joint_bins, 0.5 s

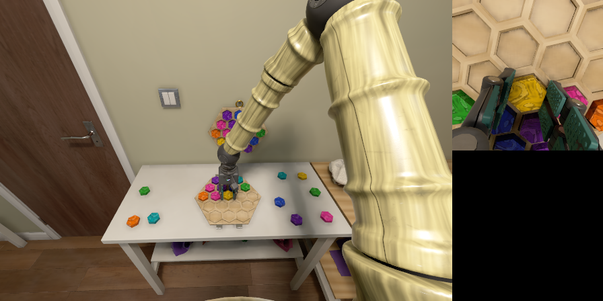R joints 136 9 16 119 -44 -25 58, 637 -145 36, 1 0 -100, 20 98 0, 43. Torso joints 596. Base. Head -13 36. Camera 135 -20 660, 79 -18 -59, -22 -97 0

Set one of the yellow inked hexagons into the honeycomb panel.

126 129 129 127 129 126 126 122 128 128 128 128 128 128
